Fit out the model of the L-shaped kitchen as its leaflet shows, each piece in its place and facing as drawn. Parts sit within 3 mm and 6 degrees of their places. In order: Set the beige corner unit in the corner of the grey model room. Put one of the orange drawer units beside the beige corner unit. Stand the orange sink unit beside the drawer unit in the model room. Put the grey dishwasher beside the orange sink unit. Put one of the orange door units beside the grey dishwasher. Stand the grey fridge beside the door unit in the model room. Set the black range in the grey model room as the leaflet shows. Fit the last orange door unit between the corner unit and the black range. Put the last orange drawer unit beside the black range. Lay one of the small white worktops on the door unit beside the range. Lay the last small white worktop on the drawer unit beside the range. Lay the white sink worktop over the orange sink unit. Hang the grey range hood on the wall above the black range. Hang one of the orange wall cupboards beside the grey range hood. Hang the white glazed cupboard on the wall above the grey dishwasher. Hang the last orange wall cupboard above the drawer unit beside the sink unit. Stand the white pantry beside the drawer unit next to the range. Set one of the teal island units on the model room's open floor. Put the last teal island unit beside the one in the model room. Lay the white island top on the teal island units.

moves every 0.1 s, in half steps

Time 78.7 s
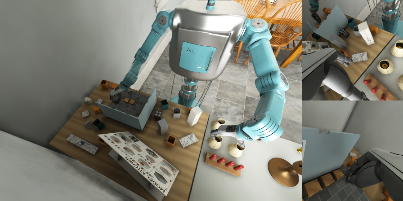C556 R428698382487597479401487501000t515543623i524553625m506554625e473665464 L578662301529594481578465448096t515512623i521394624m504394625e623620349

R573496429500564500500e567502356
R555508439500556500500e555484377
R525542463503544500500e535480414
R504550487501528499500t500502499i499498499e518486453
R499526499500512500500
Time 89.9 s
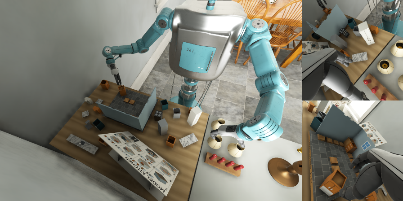C556 R424694430505599484534483407057t515511625i524582626m506582626e471661493 L578662301529594481578465448096t515512623i521394624m504394625e623620349

R500546500
hold
hold
hold
R507496499496500510500t500496500i500504500m500504500
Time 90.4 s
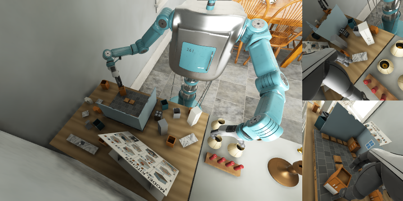C556 R424698430505599484536484408057t515511625i524583626m506583626e471661492 L578662301529594481578465448096t515512623i521394624m504394625e623620349

R517492497490498521500t500494500i500506500m500506500
R523496500486498528500
R523502500483498531500
R518508499482498533500
R518510499482498535500
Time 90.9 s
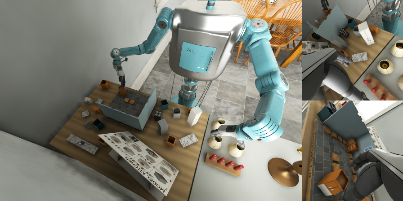C556 R428698429478593471542482411068t515505625i524588626m506588626e484667497 L578662301529594481578465448096t515512623i521394624m504394625e623620349

R518510499482498535500
R518510499480498534500
R518512499480498534500
R517516497482500533500
R511524494485500530500e552508501
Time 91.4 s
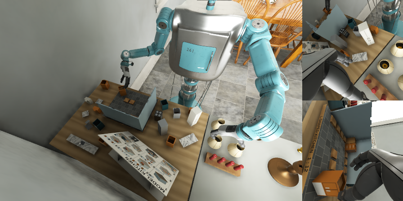C556 R432700428452576456549481415068t515505625i524588626m506588626e502672499 L578662301529594481578465448096t515512623i521394624m504394625e623620349

R504530493487498524500e533502507
R501522496492498514500e516500507
R501508499497500506500
hold
R500500500
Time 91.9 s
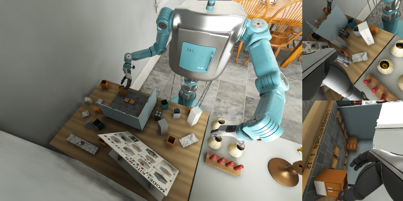C556 R432704427445568452551482416068t515505625i524588626m506588626e507672500 L578662301529594481578465448096t515512623i521394624m504394625e623620349

R497504500t500502500i500499500m500497500
R489522492499504499500t500505500i500497500m500495500e487496504
R480542486499508499500e484498499
R479544490500508500500t500504500i500497500m500495500
R483532494t500504500i500496500m500495500
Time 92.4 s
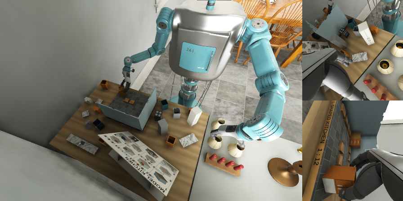C556 R428711425443568454547482414059t515510625i524585626m506582626e504672499 L578662301529594481578465448096t515512623i521394624m504394625e623620349

R492518497t500504500m500495500
Rt500504500i500496500m500494500
Rt500504500i500496500m500494500
Rt500504500i500496500m500494500
Rt500499500i500495500m500499500
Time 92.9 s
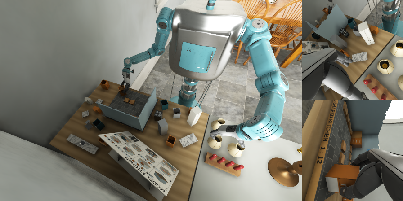C556 R427713425443568454547482414049t515514625i524579626m506576626e503673498 L578662301529594481578465448096t515512623i521394624m504394625e623620349

Ri500495500
Ri500494500m500500499
Ri500494500
Rt500504499i500499499m500498499
Rt501510499i500498499m500495499
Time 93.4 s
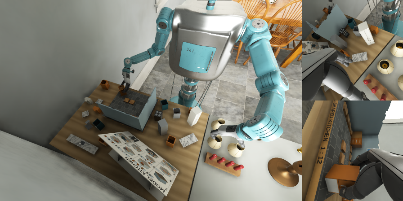C556 R427713425443568454547482414047t515513624i524574625m506575625e503673498 L578662301529594481578465448096t515512623i521394624m504394625e623620349

Rt501515499i500496499m500493499
Rt501514499i499494499
R497496500t501514498i499492499m500492498
R494482500501500496500
R490470501503504489500
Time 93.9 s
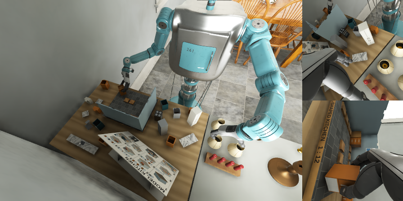C556 R427710425445570455546481413044t515514624i524573625m507574625e502672498 L578662301529594481578465448096t515512623i521394624m504394625e623620349

R489476500508514472500
R489488497514524452500
R490496496515528442500
R490500496513528439500
R490502499510528439500
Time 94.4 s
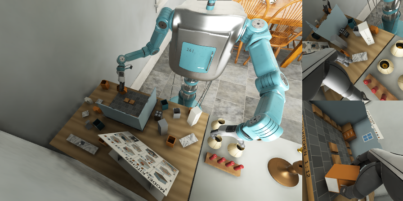C556 R425709425475593473516477404044t515514624i524573625m507574625e492670498 L578662301529594481578465448096t515512623i521394624m504394625e623620349

R490502499507530436500
R490502499503530438500e459494468
R489502500500528438500
R490504501496528439500
R489506503493530439500
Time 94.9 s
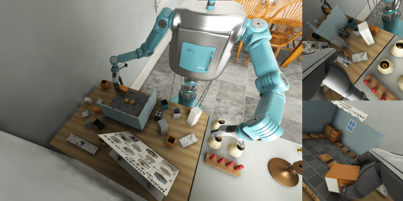C556 R424710426524593473477479405044t515514624i524573625m507574625e481668490 L578662301529594481578465448096t515512623i521394624m504394625e623620349

R490508504490530439500
R492510503487528442500
R494518503486526449500
R496522504487522456500
R497516503491512475500
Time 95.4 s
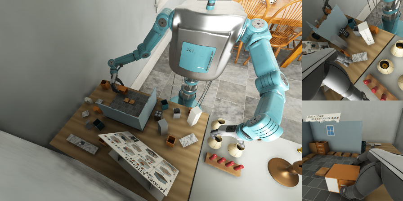C556 R424713426556569454448487416044t515514624i524573625m507574625e474666484 L578662301529594481578465448096t515512623i521394624m504394625e623620349

hold
hold
hold
R500512500504500499500
R499522499507498499500
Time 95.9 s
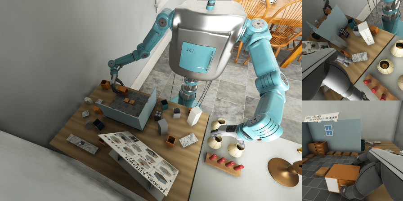C556 R423715426556569455447488416044t515514624i524573625m507574625e473665482 L578662301529594481578465448096t515512623i521394624m504394625e623620349

R499522499
R500516500503500500500
R500512500
R500510500
hold
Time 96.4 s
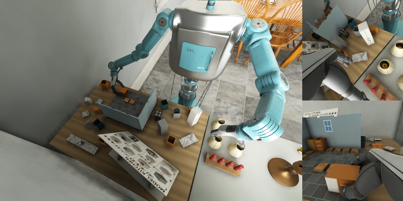C556 R423719426557570456447490416044t516514624i524573625m507573625e471664481 L578662301529594481578465448096t515512623i521394624m504394625e623620349

hold
hold
R499502501t500507499i500497499m500497499
Rt499500500i500499500m500499500
R496500501t500499500i500501500m500501500
R493496501t500499500i500502500m500502500
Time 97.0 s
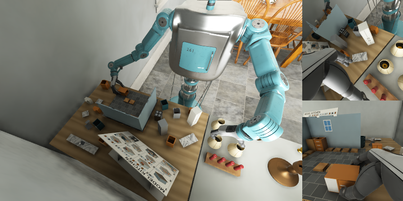C556 R423719426557570456447490416047t515512624i524574625m507575625e471664480 L578662301529594481578465448096t515512623i521394624m504394625e623620349

R480484509t500498500i500503500m500503500
R469468517501500504500t500498500i500503500m500503500
R468444524507500516500t500496500i500507500m500506500
R475424528513500527500t500499500
R482408530517498537500t500501500
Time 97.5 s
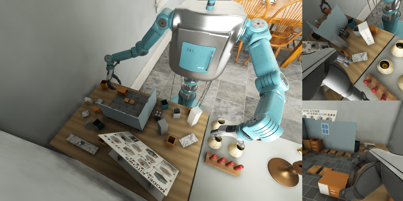C556 R415706432546580462449488415057t515509624i524581625m507581625e471662487 L578662301529594481578465448096t515512623i521394624m504394625e623620349

R487394530521498544500
R492388514524498549500
R494392483524498555500e506492531
R497414446527498558500e496494504
R504454411527498558500e490500482
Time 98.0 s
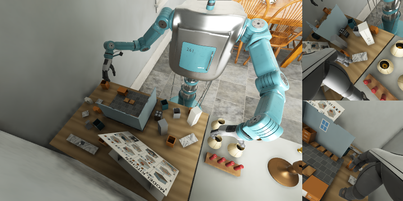C556 R412681428501599485456487411056t515511624i524582625m507582625e474661498 L578662301529594481578465448096t515512623i521394624m504394625e623620349

R528484407526498559500e504512479
R566498428526496559500e532528490
R597502462526496559500
R612504493526498559500
R613512514524498558500
